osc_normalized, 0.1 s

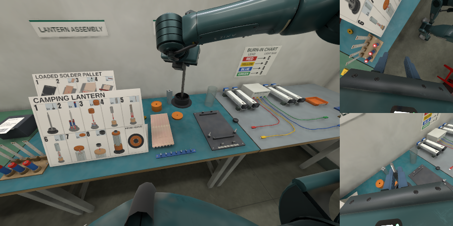R 562 -159 1142, 74 -43 -51, -51 -86 -1, 10. L 330 458 995, 6 -17 -98, -94 -34 1, 45. Base. Camera 113 -15 1278, 75 -14 -64, -18 -98 0

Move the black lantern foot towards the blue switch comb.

[0.000, 0.000, 0.000, 0.000, 0.000, 0.000, 0.87, 0.000, 0.000, 0.000, 0.000, 0.000, 0.000, 0.19, -0.140, -0.049, -0.001]
